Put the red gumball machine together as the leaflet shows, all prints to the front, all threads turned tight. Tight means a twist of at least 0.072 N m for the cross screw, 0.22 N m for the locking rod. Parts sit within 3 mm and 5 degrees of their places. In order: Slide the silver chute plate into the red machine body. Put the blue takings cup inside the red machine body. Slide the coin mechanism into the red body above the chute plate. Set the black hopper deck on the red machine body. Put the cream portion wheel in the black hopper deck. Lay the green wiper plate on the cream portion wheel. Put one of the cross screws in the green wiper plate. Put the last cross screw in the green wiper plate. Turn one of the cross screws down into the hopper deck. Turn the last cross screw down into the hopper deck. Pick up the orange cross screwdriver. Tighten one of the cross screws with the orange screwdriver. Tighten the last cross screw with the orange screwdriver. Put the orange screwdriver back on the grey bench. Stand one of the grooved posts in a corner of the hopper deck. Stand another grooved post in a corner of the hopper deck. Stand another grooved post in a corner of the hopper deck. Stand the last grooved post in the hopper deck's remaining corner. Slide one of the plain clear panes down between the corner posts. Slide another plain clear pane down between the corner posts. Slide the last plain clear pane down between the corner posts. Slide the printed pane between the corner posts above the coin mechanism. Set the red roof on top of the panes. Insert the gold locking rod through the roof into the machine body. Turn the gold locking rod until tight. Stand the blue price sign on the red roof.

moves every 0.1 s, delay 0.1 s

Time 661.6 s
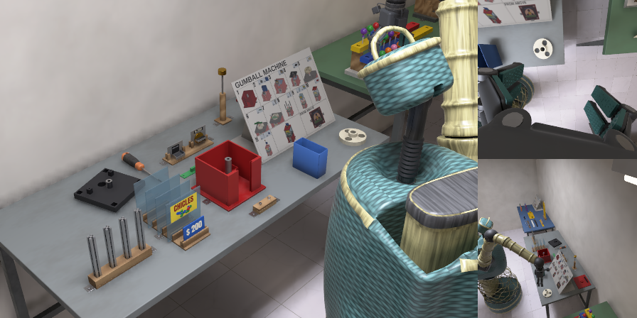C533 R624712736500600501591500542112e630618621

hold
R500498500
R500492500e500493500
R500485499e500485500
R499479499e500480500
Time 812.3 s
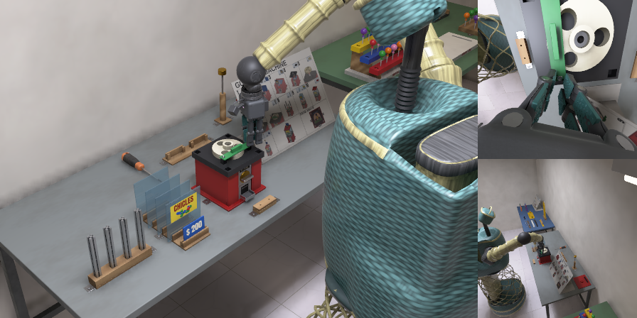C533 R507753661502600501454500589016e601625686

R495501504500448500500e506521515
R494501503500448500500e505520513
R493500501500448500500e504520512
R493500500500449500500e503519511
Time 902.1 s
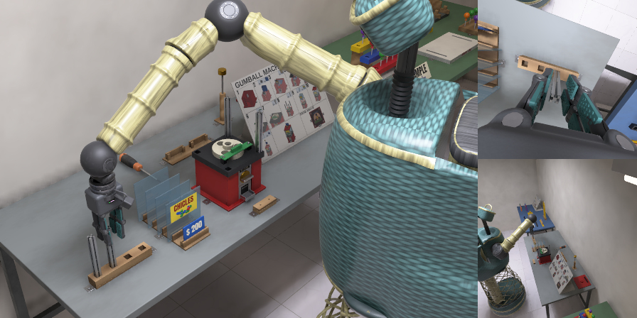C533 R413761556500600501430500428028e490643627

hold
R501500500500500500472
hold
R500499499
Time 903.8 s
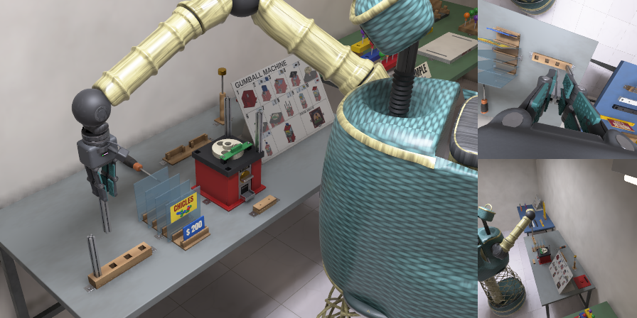C533 R414720557500600501429501429015e503624631

R516472538499516497500
R519480543499518496500
R520483545499519495500
R520484545499520495500
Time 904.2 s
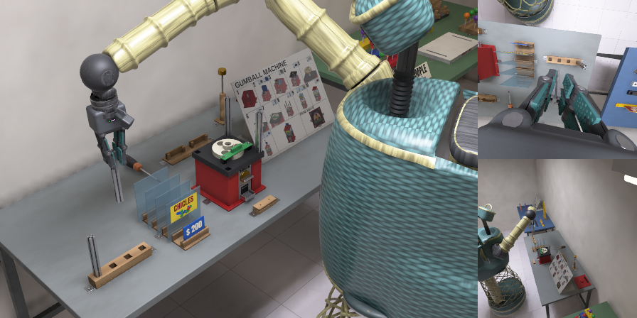C533 R420709571504600499416502446015e511618640

R520484547499520496500e528490529
R521485548499520496500
R520485547498520496500
R520485546498519496500
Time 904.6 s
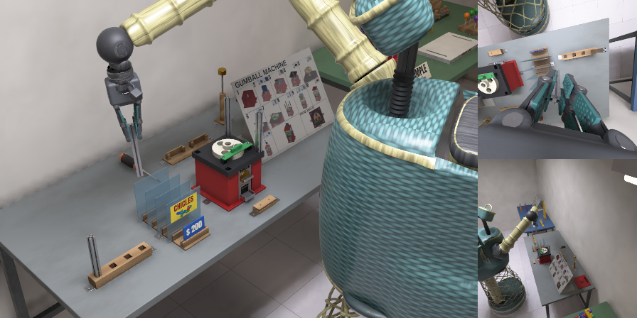C533 R430701594509599494403507477015e528612656

R520484546498519496500
R520484546498520496500e533496527
R520485546498520497500
R520485546497519497500
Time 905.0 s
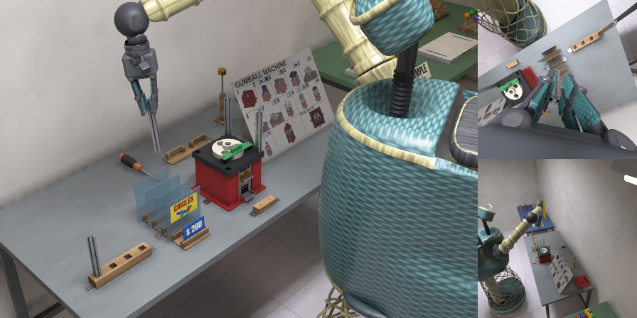C533 R438695612511599488401511502015e539610665

R520484546497519497500
R520484546497520497500
R520486546497520498500e536501523
R520488546497519499500e536504523
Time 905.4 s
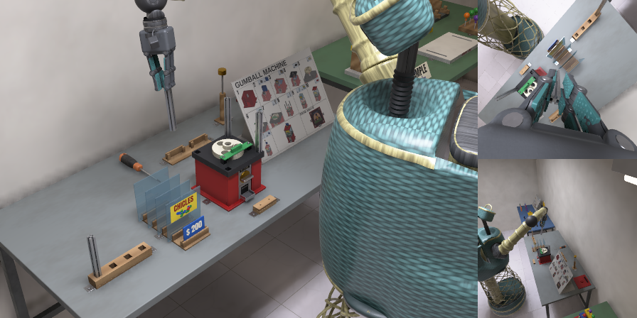C533 R447688632510597479406516531015e555608675

R520492547497519498500e535505521
R520497546497519498500
R517507540497517499500
R514518532497515500500
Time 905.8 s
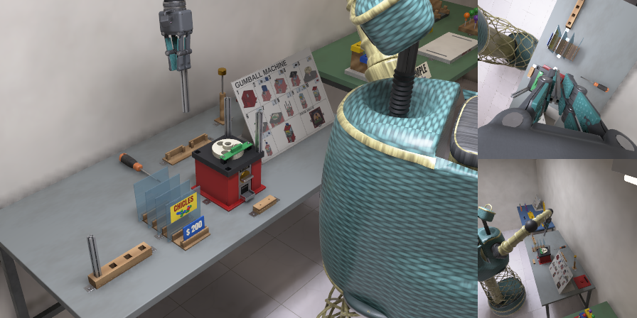C533 R456685653504596472420520556015e571611685

R508532520499509500500
R504543510
R501550502
R500551499e489517511
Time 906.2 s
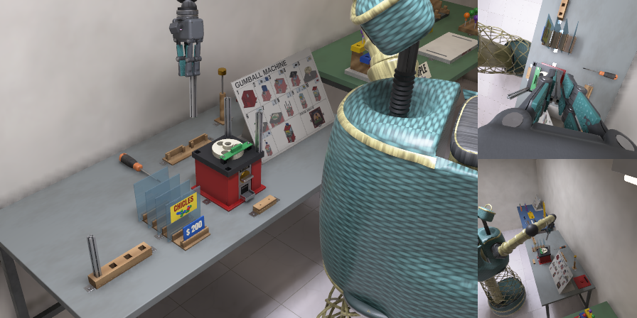C533 R460698664500595469428522566015e577616691

R500547500500500500500
R500541500
R500530499
R500518499
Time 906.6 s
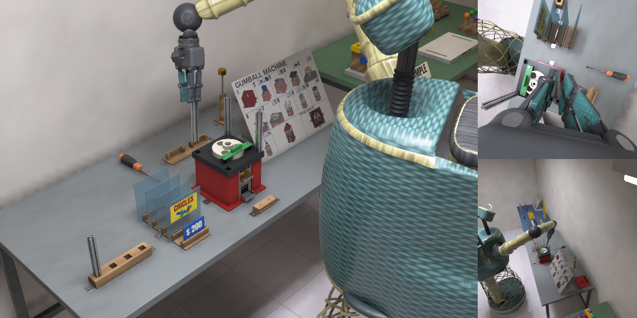C533 R460719664501595469428522566015e572622695

R500508499
R500501499
R500499499
hold
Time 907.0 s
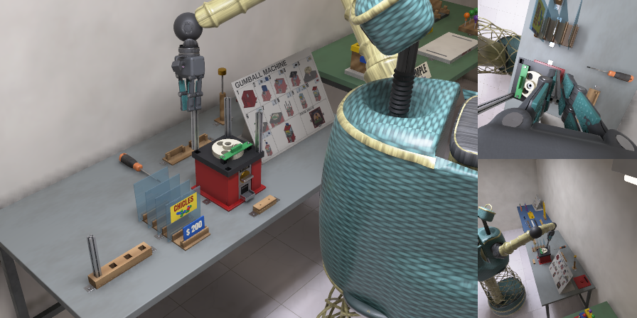C533 R460724663501595469428522566015e570624696

hold
hold
hold
R501499500
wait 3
R502502501
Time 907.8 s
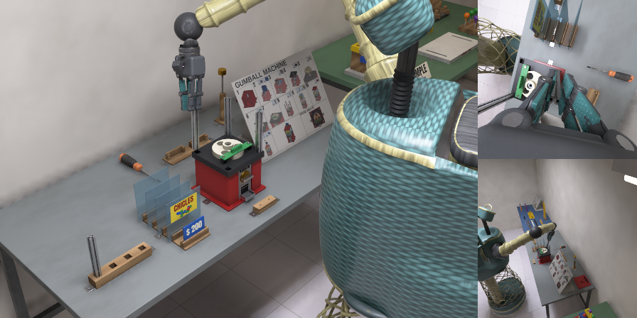C533 R460724664501595469428522566015e570624696

R504504502
R503503501
R501502500
R500503499
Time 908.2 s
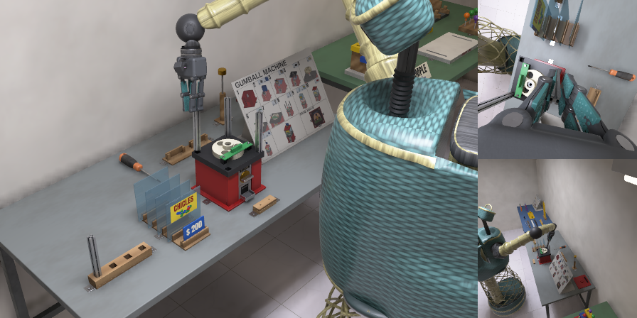C533 R461726664500595469428522566015e571624697

R500503499
R500502500
R500500501
R500499503
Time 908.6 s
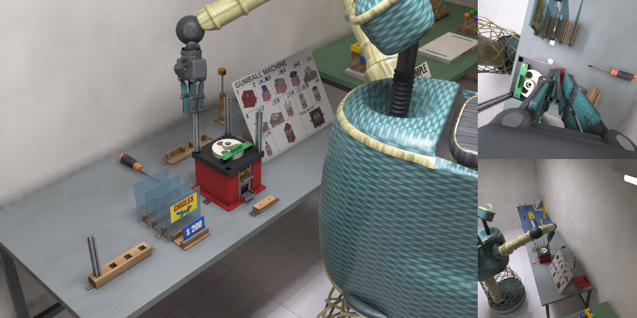C533 R461727664501595469428522566015e571624697

R500499503
R500499497505501500500
R500499490510500500500
R499498482514499500500
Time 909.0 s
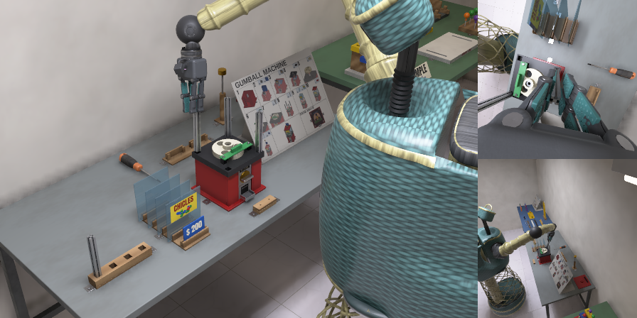C533 R461727664500596473429519567016e571623696

R500499478515500500500e485470469
R500500478516500500500
R501503480515500501500
R500502487509500500500
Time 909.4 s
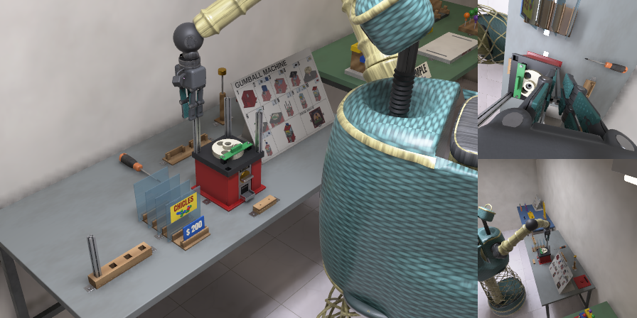C533 R462727654500600498428501570015e562607678

hold
R500500500
hold
hold
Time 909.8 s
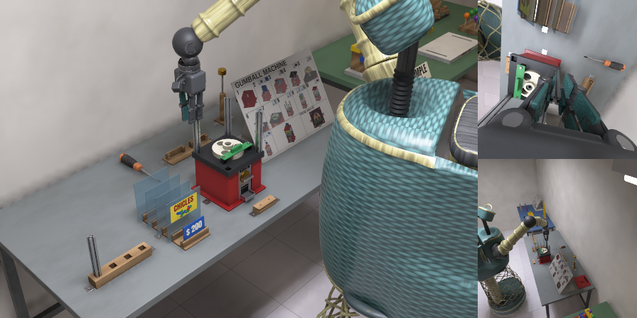C533 R461728653500600501428500570015e561605675

R499502498
R499507499
R499508500
R500505501499500501500
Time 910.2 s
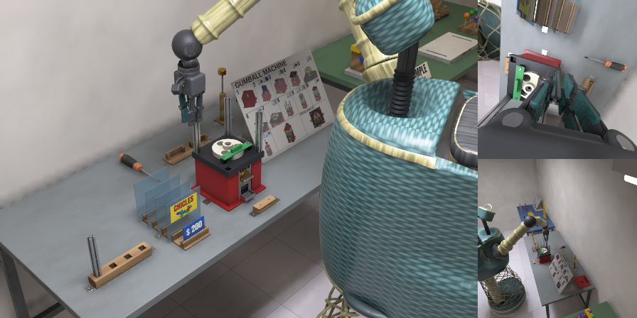C533 R461730653501600501428500570015e559606675

hold
hold
hold
R500500500500500500512
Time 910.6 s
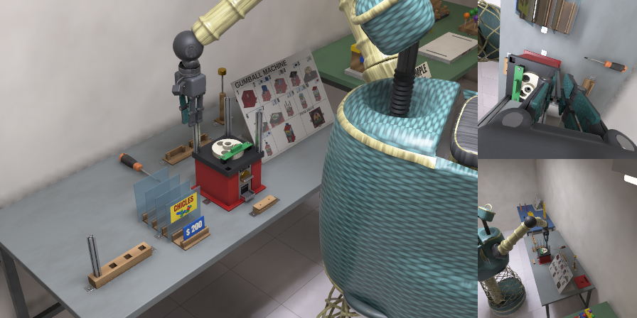C533 R461730653500600500428500570015e559606676

R500498500
R500488500
R500478499500500500513
R498473496
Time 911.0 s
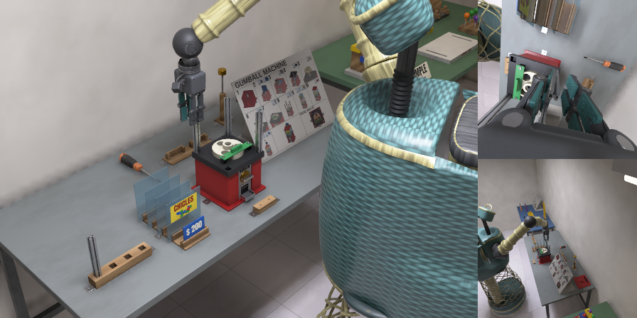C533 R461727654500600500428500570031e561606676

R496473491500498500500
R489481481500492500500e495498494
R484493470500487499500e482502493
R479502461500483499500e472505490
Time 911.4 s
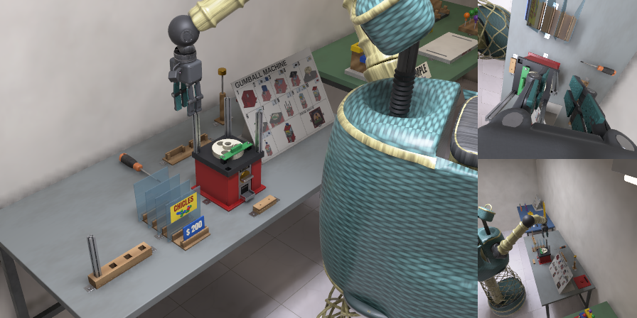C533 R458717647500600500423500564040e563603673

R476506456500481500500e468506488
R476509454500481501500e465508486
R477512455500481501500e464510486
R477515455500481500500e464512485
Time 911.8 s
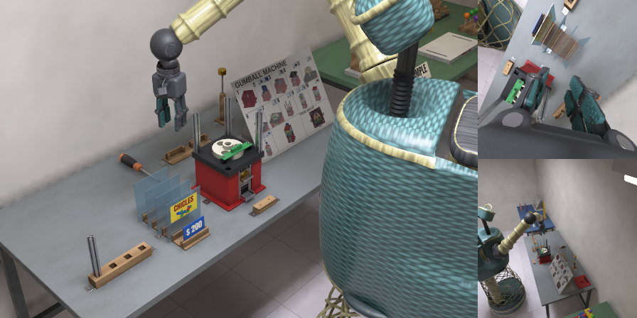C533 R448720628500600501408500540040e549605668

R476516455499481500500
R476515455499481500500
R476515455499481501500
R477515455499481501500e465517482
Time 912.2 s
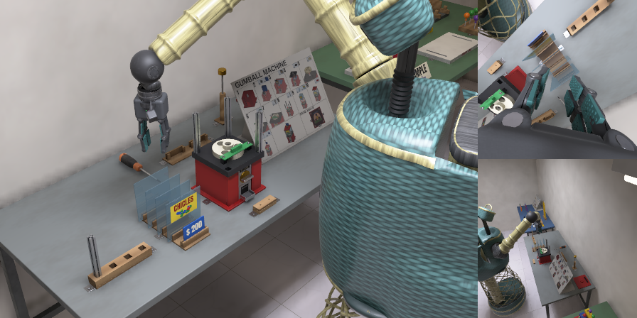C533 R436728606500600501400500508040e528613657

R476515456500481500500e465519481
R476515456500482500500e466520479
R477516455499482501500
R477515456499481501500
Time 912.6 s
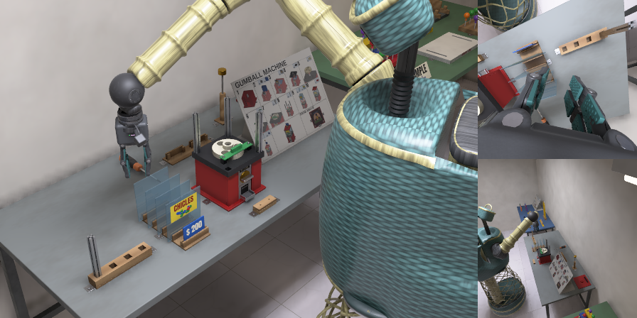C533 R427734588501600501402501483040e516619650

R477515457500481501500
R477515457500481501500e470524474
R476515455499481500500e471527474
R476515456499481500500e472527472
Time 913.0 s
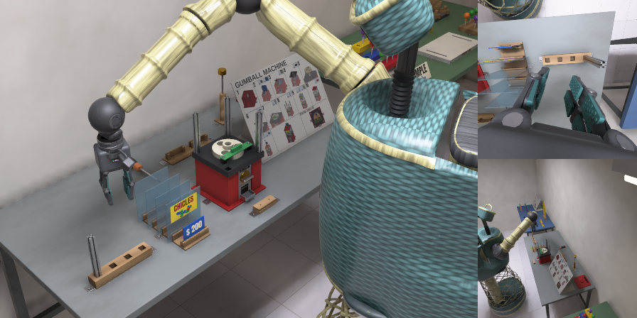C533 R417740569501600501411501455040e502629639

R477515457500482501500e474526470
R479513461500484501500e478524472
R483512467500486501500e482521476
R489511479500491501500
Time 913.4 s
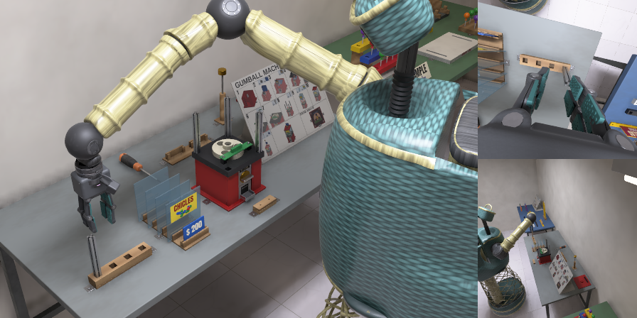C533 R407746551501600501426501433040e490641626

R494510489500495501500
R498506496
hold
hold
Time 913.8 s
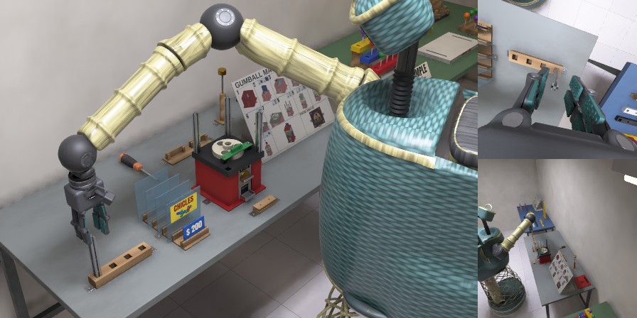C533 R404750546500600501431501428040e487646620

hold
hold
R500500501
hold
hold
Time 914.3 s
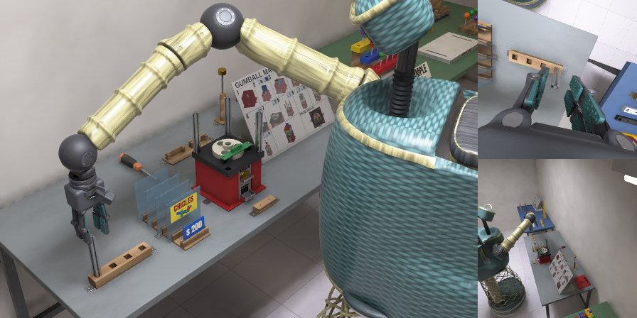C533 R405750546500600501431501428040e487645621

hold
R500507500500500500488
R500515501
R500520501
R500520500
